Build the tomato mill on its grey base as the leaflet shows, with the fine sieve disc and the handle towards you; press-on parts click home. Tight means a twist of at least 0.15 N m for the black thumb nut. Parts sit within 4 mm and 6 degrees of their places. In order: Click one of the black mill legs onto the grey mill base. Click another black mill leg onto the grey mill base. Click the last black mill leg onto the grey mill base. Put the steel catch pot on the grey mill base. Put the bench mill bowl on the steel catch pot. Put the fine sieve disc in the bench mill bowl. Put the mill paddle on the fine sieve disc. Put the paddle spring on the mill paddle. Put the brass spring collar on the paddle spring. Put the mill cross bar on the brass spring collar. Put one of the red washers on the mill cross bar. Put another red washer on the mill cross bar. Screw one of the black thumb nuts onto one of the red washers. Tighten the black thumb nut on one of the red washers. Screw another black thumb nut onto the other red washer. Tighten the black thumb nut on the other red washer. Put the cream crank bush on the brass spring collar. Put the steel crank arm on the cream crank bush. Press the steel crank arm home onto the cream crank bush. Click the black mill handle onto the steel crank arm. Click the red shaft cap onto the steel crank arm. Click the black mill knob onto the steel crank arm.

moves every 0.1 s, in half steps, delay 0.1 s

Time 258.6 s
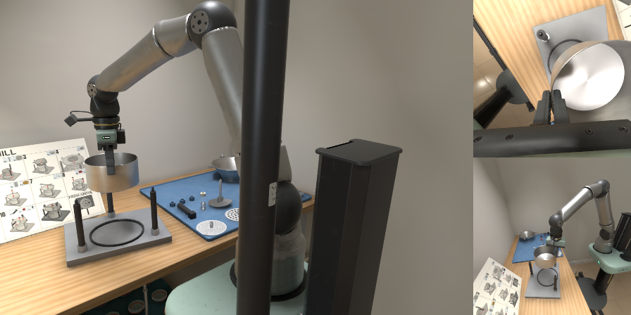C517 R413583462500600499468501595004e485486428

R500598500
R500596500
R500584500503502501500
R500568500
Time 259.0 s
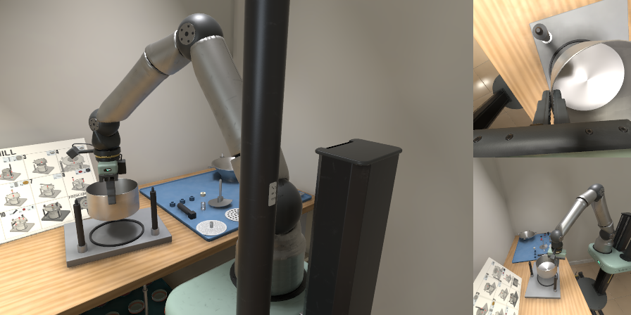C517 R413606461500600499468501595004e477492434

R500548500
R500532500
R500516500
hold
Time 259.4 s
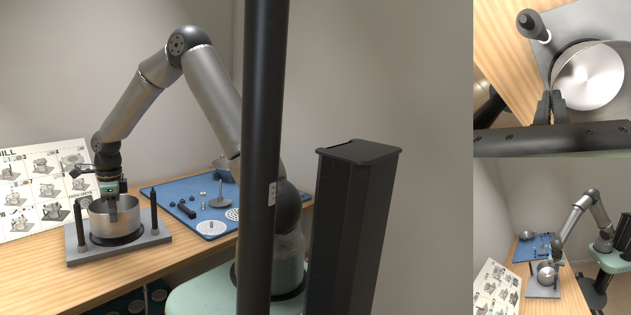C517 R413616461500600499469501595004e474496437

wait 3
R501498502
R501502502
R501506502503500501500
R501508502
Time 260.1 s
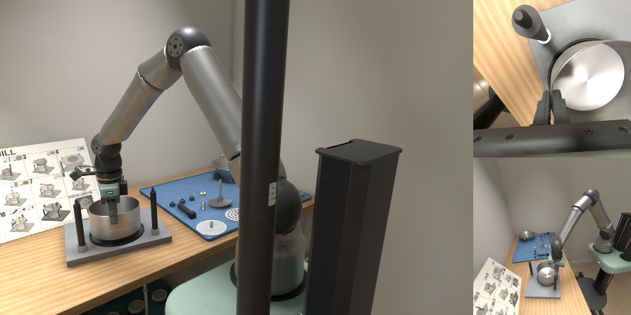C517 R413617461500600499469501595004e473496437

R501506502
R500506500
R500506500
R500506500
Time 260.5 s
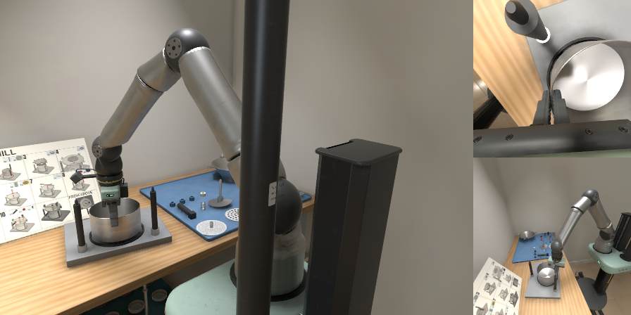C517 R413619461500600500469500595004e473497438

R500506500
R500506500
R500504500
hold
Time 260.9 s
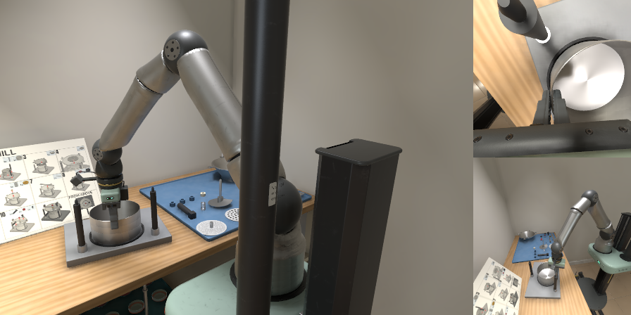C517 R413621461500600500469500595004e472497438

hold
R500498500
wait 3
R500500500500500500520
hold
hold
